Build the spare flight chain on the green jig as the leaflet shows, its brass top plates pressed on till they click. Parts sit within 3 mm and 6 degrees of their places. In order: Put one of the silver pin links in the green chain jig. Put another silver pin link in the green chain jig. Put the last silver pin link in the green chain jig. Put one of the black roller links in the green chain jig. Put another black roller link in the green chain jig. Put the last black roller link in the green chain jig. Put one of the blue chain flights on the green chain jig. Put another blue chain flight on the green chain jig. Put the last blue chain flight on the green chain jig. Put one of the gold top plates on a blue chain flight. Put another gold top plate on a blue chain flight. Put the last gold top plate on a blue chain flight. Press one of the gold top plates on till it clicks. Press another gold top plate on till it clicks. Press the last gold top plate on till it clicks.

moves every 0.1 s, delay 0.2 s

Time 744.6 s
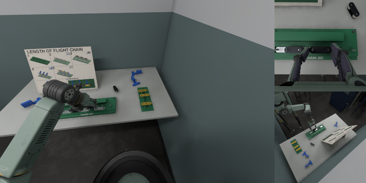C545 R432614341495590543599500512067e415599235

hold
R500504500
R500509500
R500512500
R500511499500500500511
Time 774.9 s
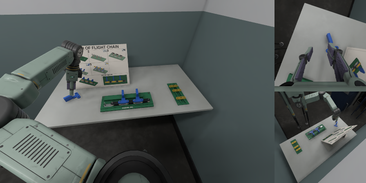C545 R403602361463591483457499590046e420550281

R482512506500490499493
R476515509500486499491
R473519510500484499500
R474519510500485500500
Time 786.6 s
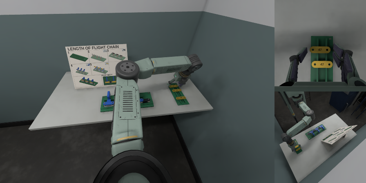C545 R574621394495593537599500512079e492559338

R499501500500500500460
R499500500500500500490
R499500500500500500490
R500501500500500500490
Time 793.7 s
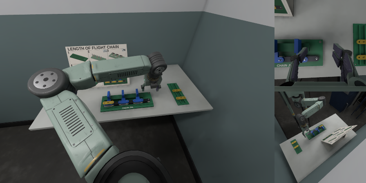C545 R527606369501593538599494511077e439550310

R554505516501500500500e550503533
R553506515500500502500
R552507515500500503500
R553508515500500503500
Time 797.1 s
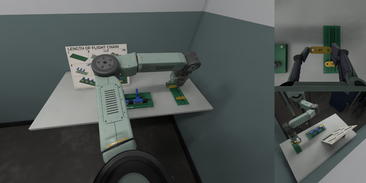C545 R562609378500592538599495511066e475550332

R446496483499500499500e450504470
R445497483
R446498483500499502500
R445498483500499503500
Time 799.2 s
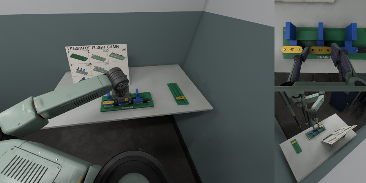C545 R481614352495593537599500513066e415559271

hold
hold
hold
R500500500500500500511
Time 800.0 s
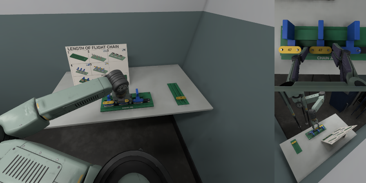C545 R481617352495593537599500513076e415560271

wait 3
R502490500
R506481501
R522477503
R539482505500500499500e513488535
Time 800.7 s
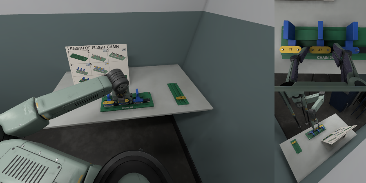C545 R481616352495593537599500513077e415560271

R552489507500501498500
R557494507500501497500
R559498507500501497500
R560499507500501497500
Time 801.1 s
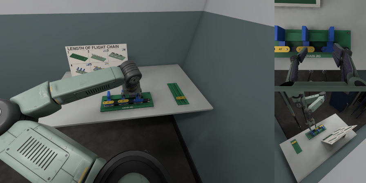C545 R498608354497593537599498512077e420555283

R559500508500501497500
R559501507500501497500
R559503507500500497500
R559504507500500497503
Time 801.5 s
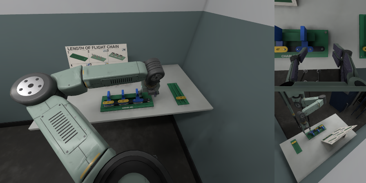C545 R522607357501593537599494512077e433550304

R558505507
R558505507500501500500
R558506507500501502500
R557507508500500504500
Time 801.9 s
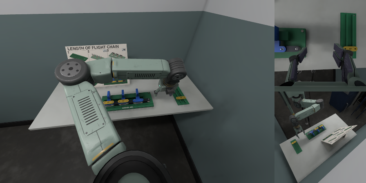C545 R546609360503593536599492512080e452548320

R555509507500499504500
R550511506500499504500e557509519
R539514505500500503500e544511513
R524514504
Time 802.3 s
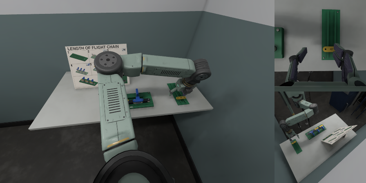C545 R569612363498593536599498512080e478547332

R511509502500500500500
hold
hold
hold
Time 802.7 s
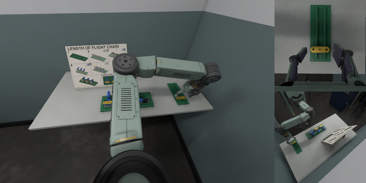C545 R579617364495593535599500513080e492551336

R499506500
R499511500
R499515500
R500513500500500500460
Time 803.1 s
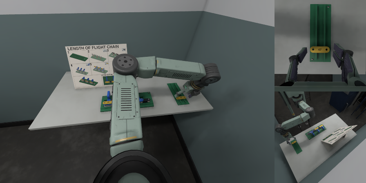C545 R578618364496593535599500512080e491551336

R499509500500500500460
R499503500500500500460
R499501500500500500460
R500500500500500500460
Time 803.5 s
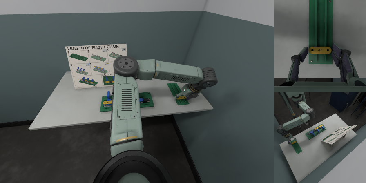C545 R578622364496593535599500512074e491554337

R500500500500500500490
R500500500500500500490
R500500500500500500490
hold
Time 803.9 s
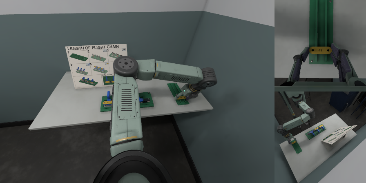C545 R578623364496593535599500513066e491554337

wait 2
R500492500
R498483499
R486475498500501499500
R472474497500501497500
R460480496500501496500
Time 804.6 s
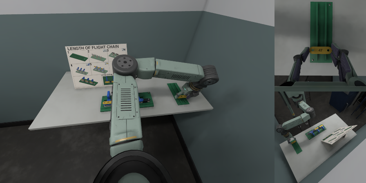C545 R577618363496593536599500512066e491552336

R452486495500500496500
R449492494500500497500
R448494493500500498500
R447496493
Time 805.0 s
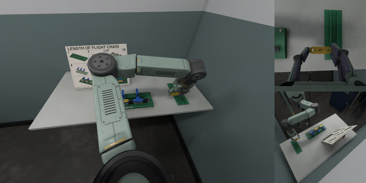C545 R560611362502593536599494511066e473548331

R446497494
R447498494500500502500
R447499494500499503500
R447500494500499503500
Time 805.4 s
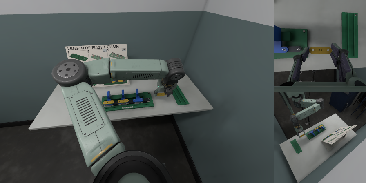C545 R539609359503593536599493511066e451548319

R447501494499499503500
R449503494499499503500
R455505494499499504500
R467509496
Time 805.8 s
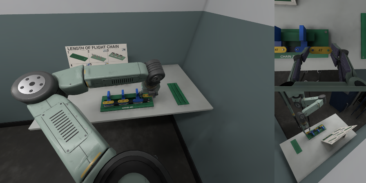C545 R517609357499593536599496512066e434549304

R479512498
R491511499500500501500
R497506500
R500502500
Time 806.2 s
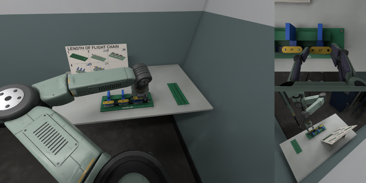C545 R504613355496593536599499512066e426552293

R500501500
hold
hold
R500504500
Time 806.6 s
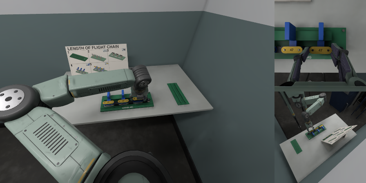C545 R504614355496593536599500512066e426552293

R500508500
R500508500
hold
hold
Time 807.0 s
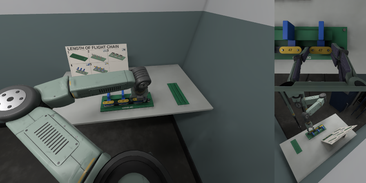C545 R504616355496593536599500512066e425553293

hold
R500500500500500500511
hold
hold
hold
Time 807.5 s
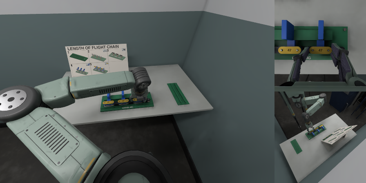C545 R504616355496593536599500512069e425553294

hold
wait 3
R500491500e500499500
R500482500499500500488
R500481500496500500500
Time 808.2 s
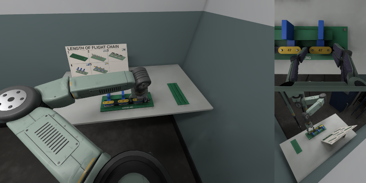C545 R504616355496593536599500512077e425553294

R500486501494500499476
R500492501493500499500
R500496501492500499476
R500497501492500499500
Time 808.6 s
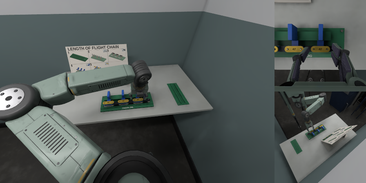C545 R504611355496594533599500512070e426552294

R500498501492500499481
R500499500492500499500
R500499500492500499479
R500500501492500499500
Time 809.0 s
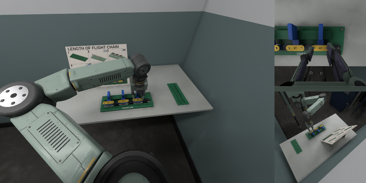C545 R504609356498598521599500512038e428552296

R500501501492500499485
R500502501492500499500
R500504500493500499486
R500508500494500500500
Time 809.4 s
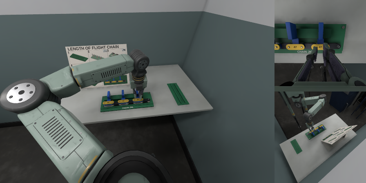C545 R504609356499600509599500512014e429552299

R500511501496500500500
R500509501
hold
hold
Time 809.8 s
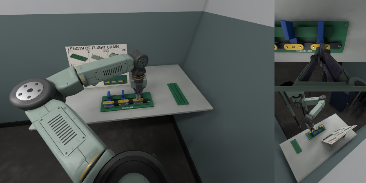C545 R504612356500600501599500512000e431554302

hold
R500506500
R500511500
R500514500
